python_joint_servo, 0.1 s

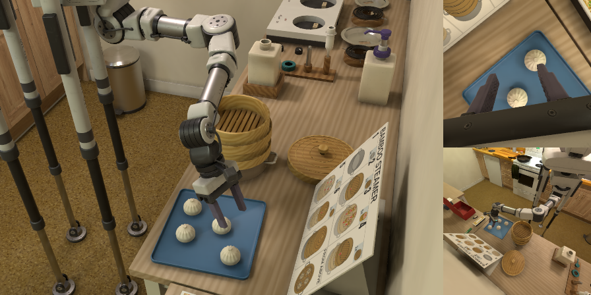R joints 24 96 101 84 107 70 -70, 561 -592 118, 32 -29 -90, -68 -73 -1, 60. Torso joints 669. Base. Camera 537 -1369 972, 0 77 -64, 100 -3 -3
arm.servo_j([0.414, 1.675, 1.766, 1.461, 1.875, 1.214, -1.221])
arm.gripper.move(0.060)
torso.move(0.669)
base.move(0.000, 0.000, 0.000)

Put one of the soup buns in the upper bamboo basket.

arm.servo_j([0.478, 1.617, 1.787, 1.359, 1.901, 1.123, -1.089])
